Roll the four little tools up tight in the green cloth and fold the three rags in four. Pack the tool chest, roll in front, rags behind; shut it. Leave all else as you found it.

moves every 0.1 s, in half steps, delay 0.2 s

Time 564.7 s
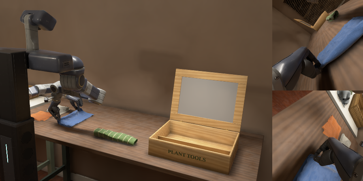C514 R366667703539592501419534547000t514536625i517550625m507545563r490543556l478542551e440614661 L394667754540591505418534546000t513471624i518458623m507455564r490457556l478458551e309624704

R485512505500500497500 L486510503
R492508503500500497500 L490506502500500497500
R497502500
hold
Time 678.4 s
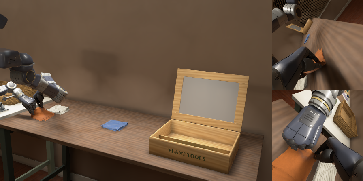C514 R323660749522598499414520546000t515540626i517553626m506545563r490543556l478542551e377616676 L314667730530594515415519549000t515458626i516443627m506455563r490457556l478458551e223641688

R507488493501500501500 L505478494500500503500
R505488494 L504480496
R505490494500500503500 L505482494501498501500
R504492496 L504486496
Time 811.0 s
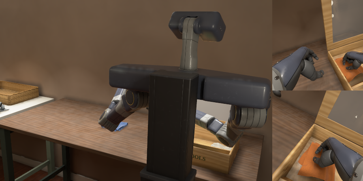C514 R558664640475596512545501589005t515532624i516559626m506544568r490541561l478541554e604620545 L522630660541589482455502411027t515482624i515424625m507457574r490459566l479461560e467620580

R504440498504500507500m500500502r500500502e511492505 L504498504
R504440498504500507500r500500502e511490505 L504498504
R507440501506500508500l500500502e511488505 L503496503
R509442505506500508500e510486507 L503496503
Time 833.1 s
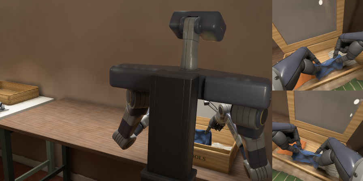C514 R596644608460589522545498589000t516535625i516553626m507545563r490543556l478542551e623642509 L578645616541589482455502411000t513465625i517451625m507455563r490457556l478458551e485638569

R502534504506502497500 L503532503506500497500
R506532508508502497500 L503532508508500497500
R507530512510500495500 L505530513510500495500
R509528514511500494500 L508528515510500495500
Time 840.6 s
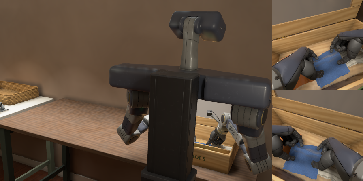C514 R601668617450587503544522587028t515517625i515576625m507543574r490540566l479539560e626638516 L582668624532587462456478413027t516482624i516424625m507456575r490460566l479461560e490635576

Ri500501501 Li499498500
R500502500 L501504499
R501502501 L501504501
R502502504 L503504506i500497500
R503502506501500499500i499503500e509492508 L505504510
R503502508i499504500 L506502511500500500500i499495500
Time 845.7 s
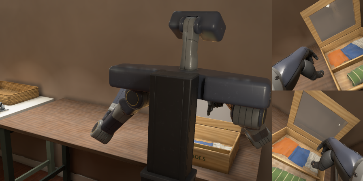C514 R595612602491599513545493589028t515517625i515576626m507543574r490540566l479539560e633618536 L522617624525597505456516412027t515482624i515423625m507456575r490460566l479461560e460629562

R495482490498500496500 L477490495501500501500
L490494496501500501500
hold
hold
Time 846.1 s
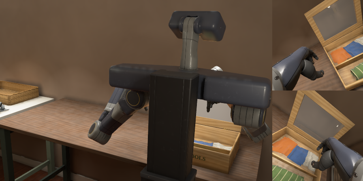C514 R594607600496599512545491589028t515517625i515576626m507543574r490540566l479539560e632613541 L516615623524597507456518412027t515482624i515423625m507456575r490460566l479461560e458629559

R503498497e506494500
R501490496e507488498 L500490497e497490503
R501476496e503476500 L500476497e497476503
R501464496e500464500 L500462497e499462504
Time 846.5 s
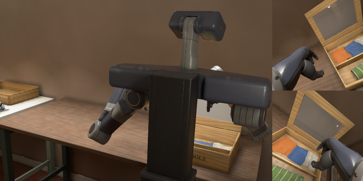C514 R594607600496599511545492589028t515517625i515576626m507543574r490540566l479539560e632613541 L515615623523597508456518412027t515482624i515423625m507456575r490460566l479461560e457628559

R500452497e500456503 L501452496e497454509
R501448499e499454504 L501448496e496452510
R503454497e499458501 L503454497e499456507
R501460496e501462499 L501460499e501460501
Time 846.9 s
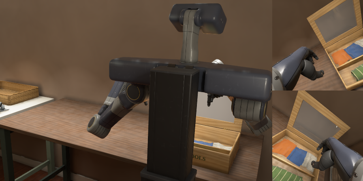C514 R594598600496599512545491589028t515517625i515576626m507543574r490540566l479539560e632605542 L515606623523597508455518412027t515482624i515423625m507456575r490460566l479461560e457621560

R500462497e500462497 L501462499e503462500
R500460497e501460499 L501460496e501460501
R501460496e500462500 L501460496e500460503
R503462497e501464499 L500462497e501462501
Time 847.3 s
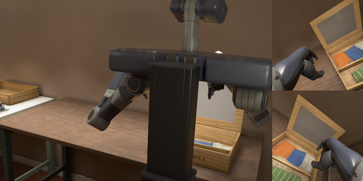C514 R594590600496599512545492589028t515517625i515576626m507543574r490540566l479539560e632596542 L515598623523597508456518412027t515482624i515423625m507456575r490460566l479461560e456612560

R501462499e500464497 L500462497e501462501
R500468497e501466496 L501466496e504466496
R501482496e501478493 L501480496e505476491
R501494496 Le504490496
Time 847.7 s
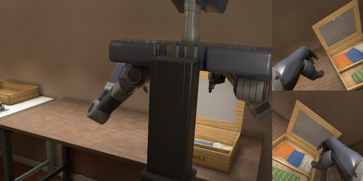C514 R594581600496599512545492589028t515517625i515576626m507543574r490540566l479539560e632588542 L515589623523597508456518412027t515482624i515423625m507456575r490460566l479461560e456604560

hold
hold
hold
hold
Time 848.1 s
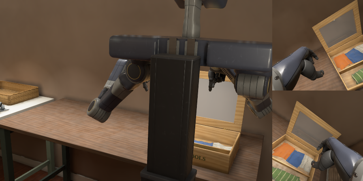C514 R594580600496599512545492589028t515517625i515576626m507543574r490540566l479539560e632585541 L515587623523597508456518412027t515482624i515423625m507456575r490460566l479461560e457601559

Rt500499500i500501500m500500501
Rt500493501i501509501m499501512r500499505l501500501
Rt500483501i503516501m498511532r499501524l501498514
Rt500477499i505524499m498539546r496526550l499510538
Rt500478498i505521498m498559537r497557549l494542546
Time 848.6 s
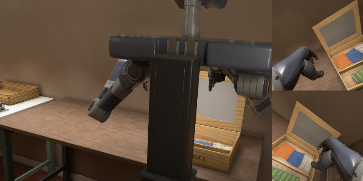C514 R594580600496599512545492589035t515513625i516582626m506543582r490539569l479539560e632585541 L515587623523597508456518412027t515482624i515423625m507456575r490460566l479461560e457601559

Rm499551518r498558529l492562528
Rm500524502r500542505l494551506
Rm500509499r501518498l499526495
Rt500499500r500509499l500508496
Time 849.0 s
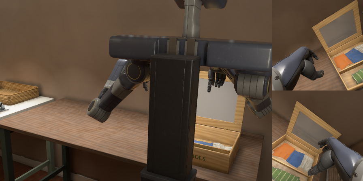C514 R594580600496599512545492589096t515490624i521605625m504597626r487588624l474575609e632585541 L515587623523597508456518412027t515482624i515423625m507456575r490460566l479461560e457601559

Rl500505497 B500501500
B502506500
B506515500
B511527499
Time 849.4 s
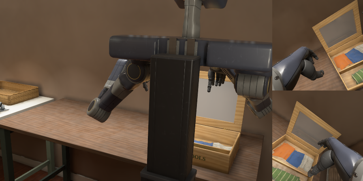C514 R594580600496599512545492589096t515488623i521604625m504606625r487607622l472600604e632585541 L515587623523597508456518412027t515482624i515423625m507456575r490460566l479461560e457601559

B515538499
B518547499
B520553500
B522556499
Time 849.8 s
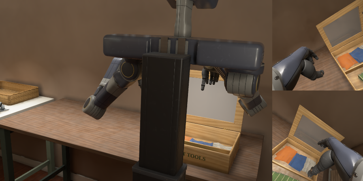C514 R588580607495599512545491589096t515488623i521604625m504606625r487607622l472602604e625585549 L509587630523597508455518412027t515482624i515423625m507456575r490460566l479461560e449601568

B522555499
L503496494 B521552499
B518547499
B515540499
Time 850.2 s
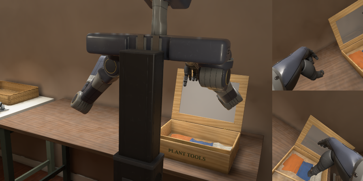C514 R567580630496599511545492589096t515488623i521604625m504606625r487607622l472602604e608585568 L489587653523597507455518412027t515482624i515423625m507456575r490460566l479461560e432601587

B512530500
B508519500
B503508500
hold
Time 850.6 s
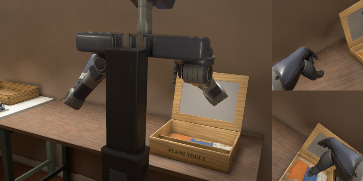C514 R556580642496599511545492589096t515488623i521604625m504606625r487607622l472602604e595585582 L478587665524597507455518412027t515482624i515423625m507456575r490460566l479461560e420601601

hold
hold
hold
hold
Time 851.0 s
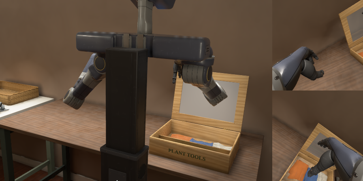C514 R557579642496599512546491589096t515488623i521604625m504606625r487607622l472602604e594585583 L478587665523597508455518413027t515482624i515423625m507456575r490460566l479461560e418601603

hold
hold
hold
hold
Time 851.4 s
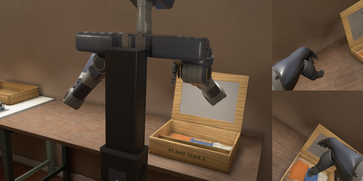C514 R555580643496599511545492589096t515488623i521604625m504606625r487607622l472602604e594585584 L477587667523597507455518412027t515482624i515423625m507456575r490460566l479461560e418601603

R511492497t500509502i500496501m500496500r500495500l500496502
R521486501500500497500t500516502i500488501m500488500r500488500l500489505
R533480503t500515501m500488500l500489505
R543474504501500496500t500510500i500493499m500488500r500490499l500488503
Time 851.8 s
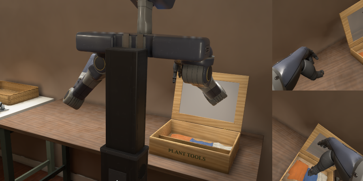C514 R557579643496599512545491589095t515492624i521600626m504604625r487604622l473599605e594585584 L477587666523597508455518412027t515482624i515423625m507456575r490460566l479461560e418601603

R552468503501502496500t500509499i500493499m500488500r500489500l500488501
R555466502501502496500t500511499i500490499m500488500r500489500l500490500
R554466504501502496500t500512500i500489500m500488500r500488500l500491499
R554466504500500494500t500511500i500488500m500488500r500488500l500490500
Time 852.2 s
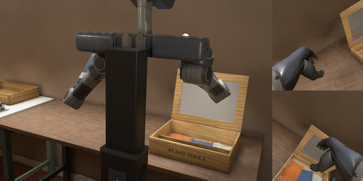C514 R567573644499599512546490588065t515508624i521588626m504587625r487589622l473581610e598582583 L477587666523597508455518412027t515482624i515423625m507456575r490460566l479461560e418601603

R555466505500500494500t500510500i500488500m500488500r500488500l500491500
R555466505501502496500t500509500i500488500m500488500r500488500l500495500
R554468507501502496500t500508500i500495500m500495500r500495500l500498500
R551472510501502496500t500502500i500495500m500496500r500494500l500499500e525474491
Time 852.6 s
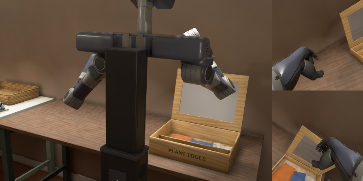C514 R579566646503599512546488588036t515521624i521573625m504572625r487574622l473570610e603577582 L477587666523597508455518412027t515482624i515423625m507456575r490460566l479461560e418601603

R550480517497500497500i500499500m500499500e520476494
R550484525494500500500t500504499i500496499m500497499e511476500
R548490534492500503500t500502500i500498500m500499500
R547496541489500506500t500505499i500497499m500499499
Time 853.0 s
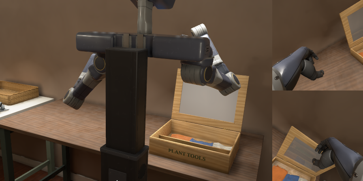C514 R590561649505599510546489588027t515525624i521567625m504567625r487567622l472568609e608571580 L477587666523597508455518412027t515482624i515423625m507456575r490460566l479461560e418601603

R544500544488500507500t501510498i500494499m500497500
R541500544489500506500t500499500i500501500m500500501
R539500540490500505500i500502501m500501501
R534502534490500505500
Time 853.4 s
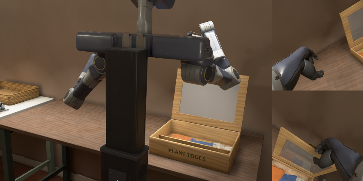C514 R600560659500600501546499589015t516533623i521562624m504564625r487566622l472568609e608565583 L477587666523597508455518412027t515482624i515423625m507456575r490460566l479461560e418601603

R526502525494500503500
R518500516497502503500
R509498505
R503498500500500500500
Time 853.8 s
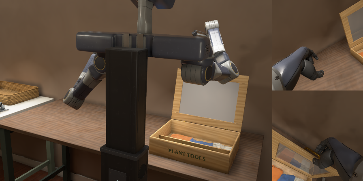C514 R607561666497600494546506588023t515528624i521566625m504566626r487566622l472568609e606559586 L477587666523597508455518412027t515482624i515423625m507456575r490460566l479461560e418601603

hold
hold
R503502500500500500500
R506504505496500502500
R507506512494500503500
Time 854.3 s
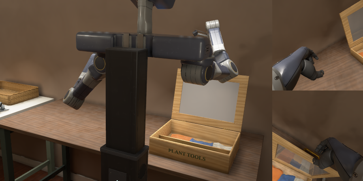C514 R607561667497600494547507588023t515528624i521566625m504566626r487566622l472568609e605557587 L477587666523597508455518412027t515482624i515423625m507456575r490460566l479461560e418601603

R510506518494500503500
R511510521493500504500
R512510519492500503500
R510514518492500503500
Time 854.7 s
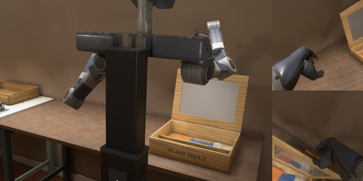C514 R609562670494599489546512588023t515528624i521566625m504566626r487566622l472568609e603554588 L477587666523597508455518412027t515482624i515423625m507456575r490460566l479461560e418601603

R510516515490500505500
R507516512493500504500
R506516508494500503500
R504514504494500503500
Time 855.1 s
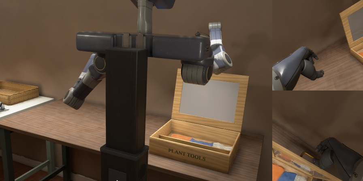C514 R611566674491598482546520587023t515528624i521566625m504566626r487566622l472568609e599548592 L477587666523597508455518412027t515482624i515423625m507456575r490460566l479461560e418601603

R504510501
hold
R501500496500500500500
hold
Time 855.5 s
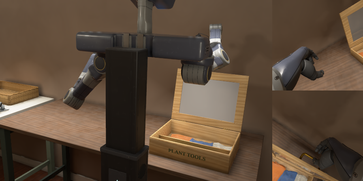C514 R612568676489597479545524586023t515528624i521566625m504566626r487566622l472568609e596545594 L477587666523597508455518412027t515482624i515423625m507456575r490460566l479461560e418601603

hold
hold
hold
R500500494
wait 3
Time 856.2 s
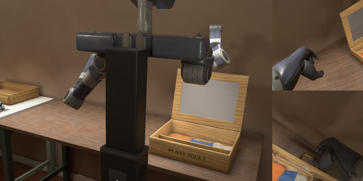C514 R612569676489597479545524586023t515528624i521566625m504566626r487566622l472568609e596545594 L477587666523597508455518412027t515482624i515423625m507456575r490460566l479461560e418601603

R500502494t500501500i500498500m500499500r500499500l500499500
R500506494499500501500t500506499i500496499m500497499
R500510492t500501500i500499499m500499499
R500512492499500501500i500501500
R500516492496500502500t500498501
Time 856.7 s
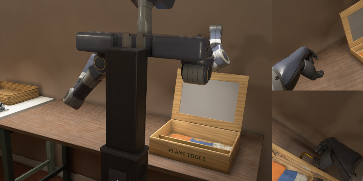C514 R612570675488597478545525586018t515531624i521563625m504564625r487565622l472568609e596546594 L477587666523597508455518412027t515482624i515423625m507456575r490460566l479461560e418601603

R500518492496500502500m500501501
R498518490496500502500
R498518490
R498516493499500501500
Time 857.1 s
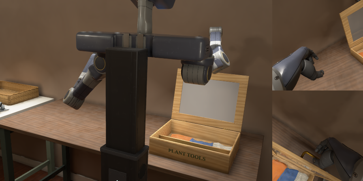C514 R612573674487596475545528585021t515529624i521565625m504565625r487565622l472568609e596548594 L477587666523597508455518412027t515482624i515423625m507456575r490460566l479461560e418601603

R500518492499500501500
R498518490499500501500
R498516490
R498516493499500501500
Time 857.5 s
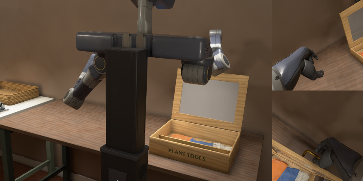C514 R612577673487596474545529585021t515529624i521565625m504565626r487565622l472568609e597551593 L477587666523597508455518412027t515482624i515423625m507456575r490460566l479461560e418601603

R498514493
R498510493t500499500
R500506494
hold
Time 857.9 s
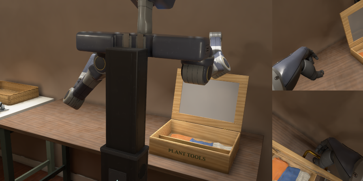C514 R611581673486595473544531584021t515530624i521565625m504565626r487565622l472568609e598554593 L477587666523597508455518412027t515482624i515423625m507456575r490460566l479461560e418601603

R500500494
Rt500499500
R501500496
hold
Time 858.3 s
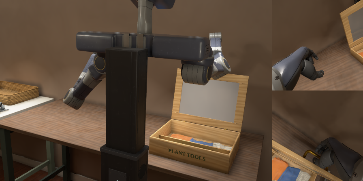C514 R611581672486595473544531584021t515529624i521565625m504565626r487565622l472568609e598555592 L477587666523597508455518412027t515482624i515423625m507456575r490460566l479461560e418601603

R500498497500500500500t500503500i500496500m500495500r500495500l500495500
R498498493t500505500i500495500m500494500
R498498490i500495500m500494499r500494500l500494500
R498498490501500499500t500504500i500495500m500494499r500494500l500494500
R497496492t500503500i500495500m500495500r500494500l500494500
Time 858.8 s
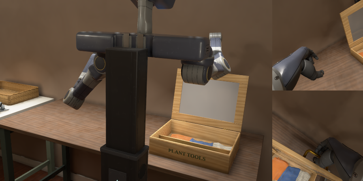C514 R611581672486595473544531584013t515533624i521561625m504561626r487561622l472563609e598555592 L477587666523597508455518412027t515482624i515423625m507456575r490460566l479461560e418601603

R495498490503500500500t500503500i500495500m500496500r500494500l500494500
R497498489t500504500i500495500m500495500r500499500l500494500
Rt500504500i500495500m500495500
Rt500504500i500496500l501499500
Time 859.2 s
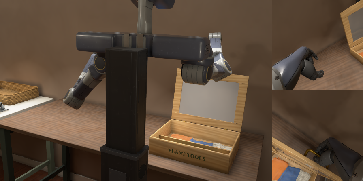C514 R610581671486596474544529585005t515536624i521556626m504555625r487556622l472557610e599557591 L477587666523597508455518412027t515482624i515423625m507456575r490460566l479461560e418601603

Rt501508497i500495498m500499499r501498499l501498499
Rt502518493i499491496m501498498r501497499
Rt503525488i499487493m501496496r501496498
Rt502523489i499488494
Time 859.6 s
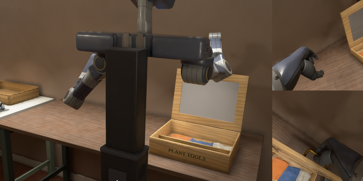C514 R610581670486596474544529585000t515539624i521552626m504551625r488555622l472554610e600558591 L477587666523597508455518412027t515482624i515423625m507456575r490460566l479461560e418601603

Rt502523490i499487495m500495498
Rr500498499l500497499
hold
Ri498487494
hold
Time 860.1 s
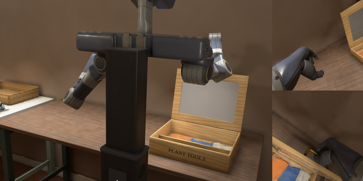C514 R610582670486596474544530585000t516541623i522552625m504550624r488554621l472554609e600558591 L477587666523597508455518412027t515482624i515423625m507456575r490460566l479461560e418601603

hold
R500492497
R499490499
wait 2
R497490494504502498500e508498494
R495490490507502496500t503523490m500497499
R494488486507500496500
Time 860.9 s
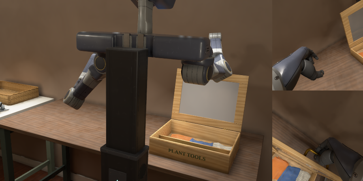C514 R610581670486595474544530585000t516540624i523551625m504550624r488554621l472554609e599558591 L477587666523597508455518412027t515482624i515423625m507456575r490460566l479461560e418601603

R491486480507500498500
R488486475507502498500
R485486472508502497500
R483486468510502495500
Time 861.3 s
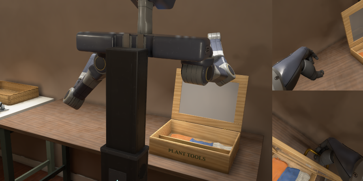C514 R609580668489597479545524586000t516540624i523551625m504550625r488554621l472554609e603562588 L477587666523597508455518412027t515482624i515423625m507456575r490460566l479461560e418601603

R482486464510500495500
R480482462510500495500
R479482461510502495500
R479484461510502495500
